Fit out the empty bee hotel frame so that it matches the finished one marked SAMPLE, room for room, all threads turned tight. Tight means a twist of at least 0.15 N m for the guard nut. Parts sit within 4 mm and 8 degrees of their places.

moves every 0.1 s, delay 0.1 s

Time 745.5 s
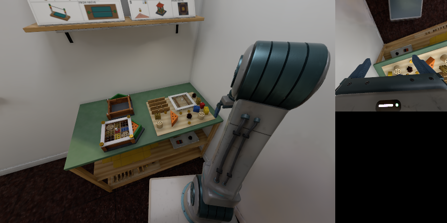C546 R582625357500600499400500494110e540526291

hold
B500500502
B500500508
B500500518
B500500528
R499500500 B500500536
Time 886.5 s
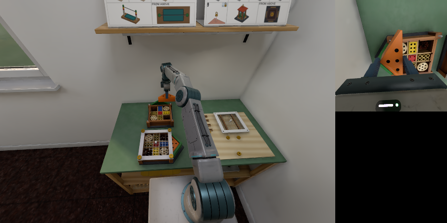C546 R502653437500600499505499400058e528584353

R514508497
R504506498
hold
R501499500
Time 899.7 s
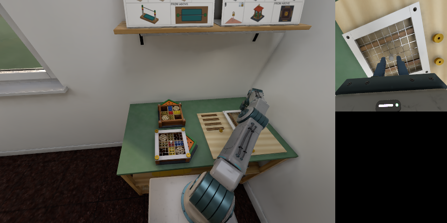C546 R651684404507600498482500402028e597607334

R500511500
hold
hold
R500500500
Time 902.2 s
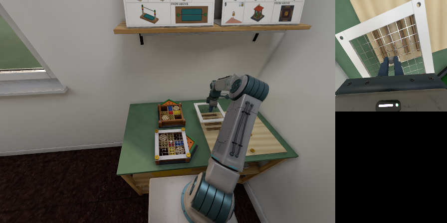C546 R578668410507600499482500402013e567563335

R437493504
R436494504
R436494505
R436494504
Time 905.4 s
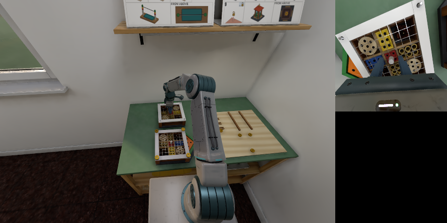C546 R507673415507600499482500402038e531568346

R518481493500504500500
R536486486500506501500
R550492482500508501500e531479485
R556497480500510501500
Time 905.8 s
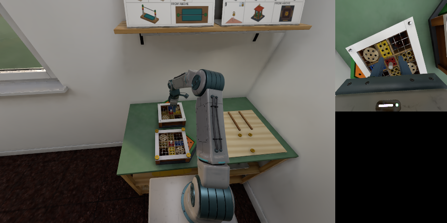C546 R517667411506600499476500403038e536563342

R557500479500510501500
R557502478500510501500
R558503478500510501500
R558504479500510501500
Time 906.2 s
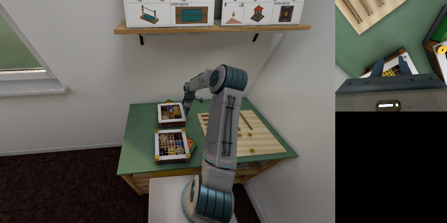C546 R545668401504600498460500409038e552554333

R558504479500510500500
R557504479500510500500
R557505479500510501500
R558506479500510501500
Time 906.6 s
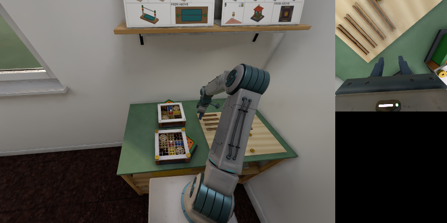C546 R570670391503600498446500416038e564552327

R558507479501510501500
R557507479501510501500
R558507479500510500500
R558508479500510500500
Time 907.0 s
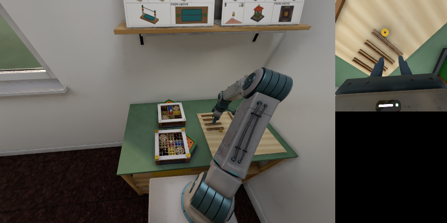C546 R594673382502600499434500425038e575553321

R557510479501510501500
R557510479501510501500
R555511480501510500500
R552512482501509500500
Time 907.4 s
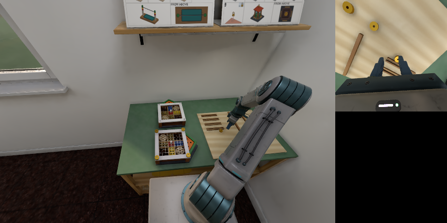C546 R618677373500600500424500435038e587558316

R544513484500506500500
R536513486500504500500
R524513491
R514511495
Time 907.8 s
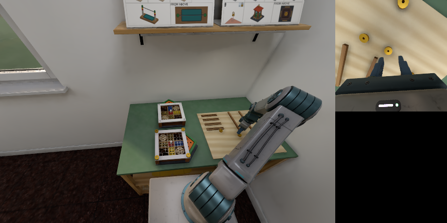C546 R634683367500600500420500441038e596565313

R506507498
hold
hold
hold
R499508500
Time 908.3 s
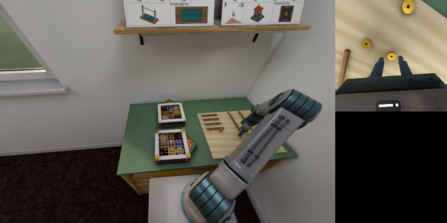C546 R636685366500600500420500440038e597567314

R499515500
R499518500
R499515500
R500509500
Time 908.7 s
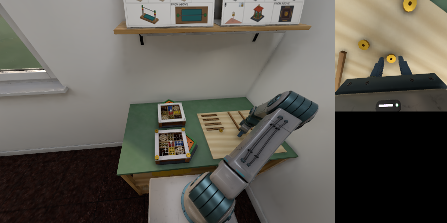C546 R635691366500600500420500440038e598570315

hold
hold
hold
R499500499500500500475
hold
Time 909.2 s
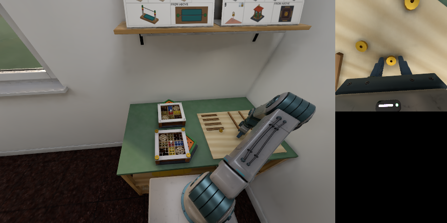C546 R635692366500600500420500440038e599571316

hold
hold
R500494500
R500485501
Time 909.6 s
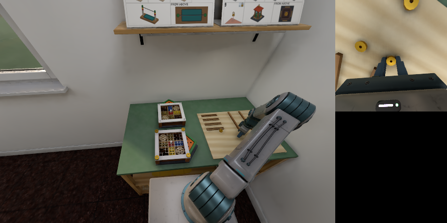C546 R635692366500600500420500440025e598570315

R490477503500492500500
R472474507500478500500
R456475511500466500500
R448477513500459499500
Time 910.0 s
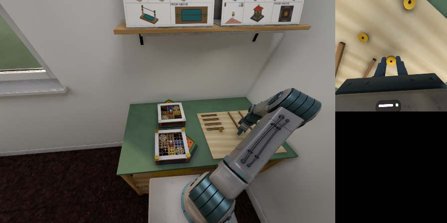C546 R627683368500600500434500425025e593562313

R445479514500457500500
R444481515499456500500
R444483514499456500500
R443483514500456500500e488490499
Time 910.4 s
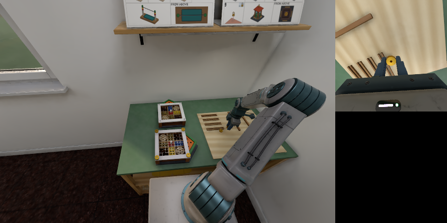C546 R607675374500600500485500401025e587556313

R443483514500456500500
R444484514500456500500
R444486515500456500500
R445487515500456500500
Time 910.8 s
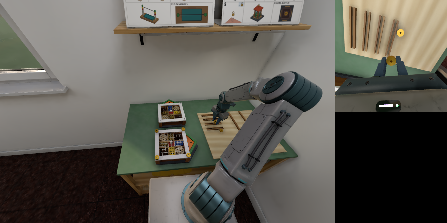C546 R580667381501600500556500417025e581551314

R444488514500456500500
R444489514500456500500
R445490514500457500500
R447492514500458500500
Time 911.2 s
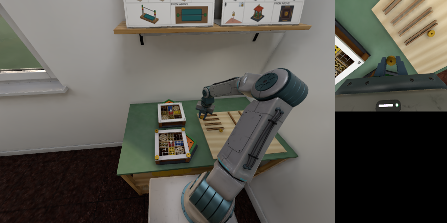C546 R559662387501600500592499462025e577552318

R452495512500463500500
R458498510500471501500
R468502508500481501500
R480507506
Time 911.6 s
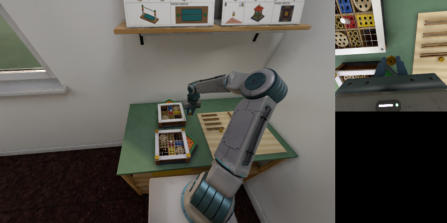C546 R536660392500600500598500519025e572557327

R489507503500498500500
R496504501
hold
hold
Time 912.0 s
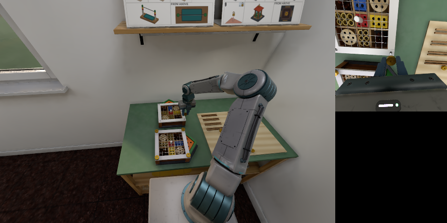C546 R532663394500600500597500523025e571558329

R500506500
R500513499
R499518499
R500518499
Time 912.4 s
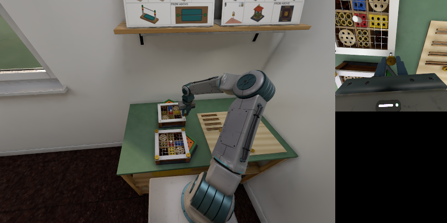C546 R532666394500600500597500523025e571560331

R500514500
R500510500
R500507500
R500506500
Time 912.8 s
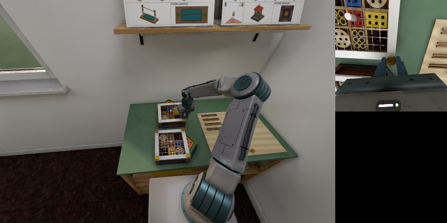C546 R532672393500600500597500523025e570562333

R500504500
hold
hold
hold
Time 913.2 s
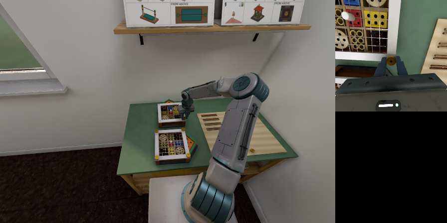C546 R532673393500600500597500523025e570563333

R500502500
R500504500500504500500e501504503
R500504500500522500500
R500502500500541500500
R500502500500551500500
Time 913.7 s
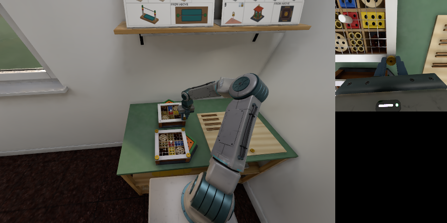C546 R532674394500600500600500502025e568562334

R500502500500553500500
R500502500500554500500
R500502500500554500500
R500502500500553500500
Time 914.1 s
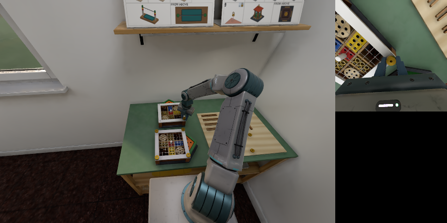C546 R532674394500600500572500431025e560557333

R500502500500553500500
R499502500500554501500
R499502500500554501500
R499503500500553500500
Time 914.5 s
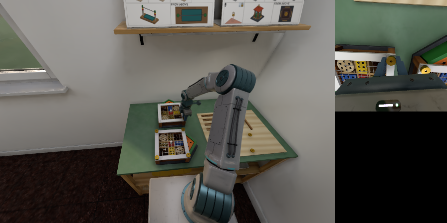C546 R532674394500600500502500400025e551554333

R499503500500553500500
R499503500500554500500
R499503500500554501500
R499503500500553501500
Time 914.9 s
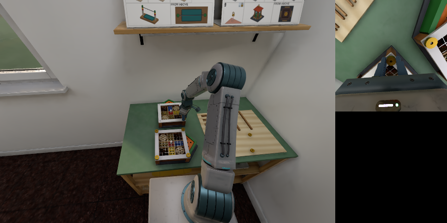C546 R532674394501600500431500428025e543552333

R499503500500553500500
R499503500500553500500
R499503500500554501500
R499503500500554501500
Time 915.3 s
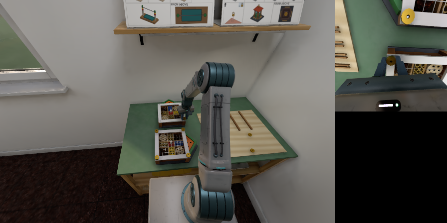C546 R532674394501600500400501498025e534551333

R499503500500553500500
R499503500500553500500
R499503500500554501500
R499503500500554501500
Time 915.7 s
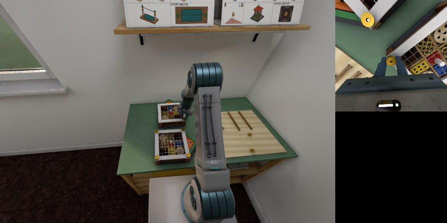C546 R532674394501600500421501562025e528551333

R499503500500553501500e484504501
R499503500500553500500
R499503500500554500500
R499503500500554500500
